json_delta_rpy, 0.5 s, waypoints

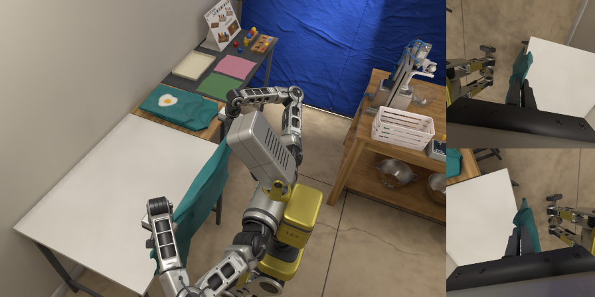R 352 -298 316, 8 0 -100, -100 0 -8, 4. L 348 299 316, 7 0 -100, 100 0 7, 5. Base. Camera -45 737 1385, 26 -63 -73, -91 -42 4

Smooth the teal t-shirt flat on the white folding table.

{"right": {"position": {"x": 0.4, "y": 0.2, "z": -0.2}, "rotation": {"roll": -0.3, "pitch": 0.5, "yaw": 0.0}, "grip": 0.00}, "left": {"position": {"x": 0.5, "y": 0.2, "z": 0.0}, "rotation": {"roll": 0.0, "pitch": -0.1, "yaw": 0.0}, "grip": 0.00}, "base": {"forward": 81.6, "left": 0.0, "turn_left": 0.0}}
